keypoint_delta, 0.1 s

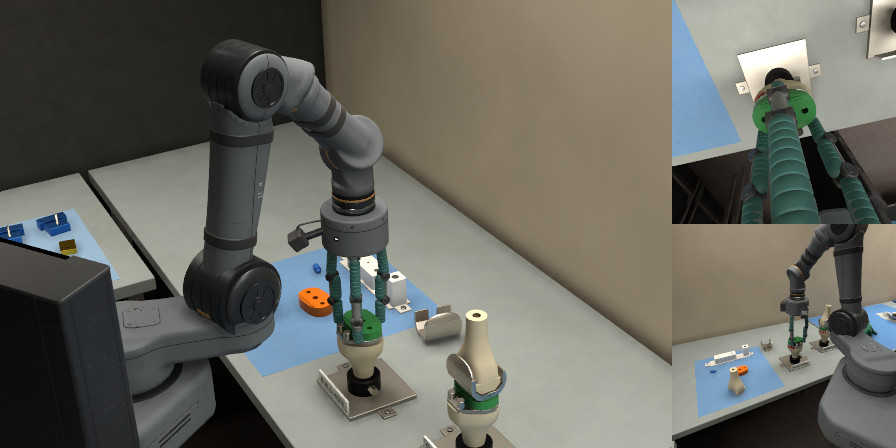R -15 945 1464, -1 100 -1, 84 0 -55, 59. Base. Camera 1081, -3 47 88, 100 5 0

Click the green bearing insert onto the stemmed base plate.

R500502500508500495492500505 B500500500
